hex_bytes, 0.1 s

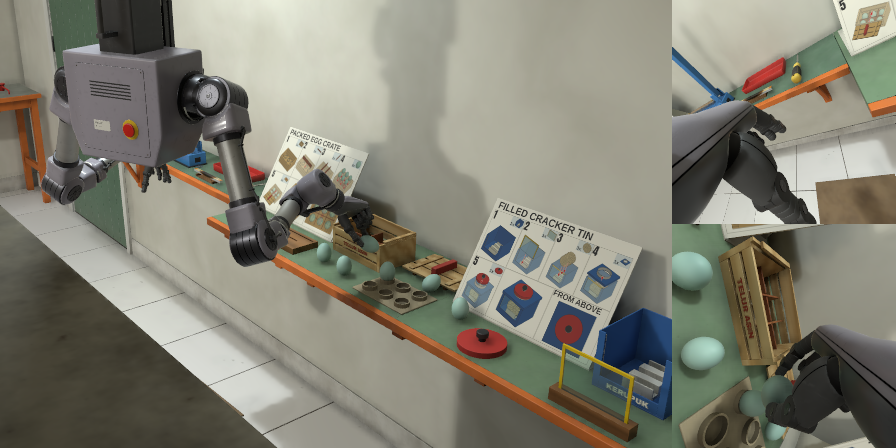R 82 832 1990, 50 82 -26, 45 1 89, 20, tips 15 22 124, 22 68 126, 5 45 63, -12 43 56, -28 40 51. L -603 843 2489, 0 100 0, -46 0 -89, 96, tips 15 12 123, 26 -105 124, 5 -106 125, -16 -106 122, -40 -102 103. Base. Camera 956, 0 37 93, 100 0 0

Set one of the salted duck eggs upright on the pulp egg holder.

79B7598C87E767C839F33800800800800800800800800800800800800800800800800800800800800800000800800800800800800800800800800800800800800800800800800
